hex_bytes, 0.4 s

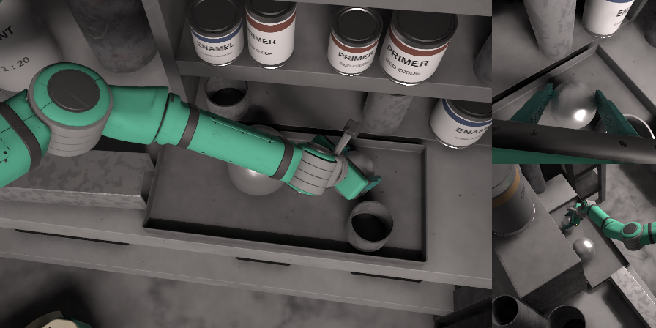R 193 993 440, 46 81 38, 63 0 -77, 84. Camera 1068, -4 91 41, 100 5 0

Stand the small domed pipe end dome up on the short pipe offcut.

79084A45474D7FD9006C5
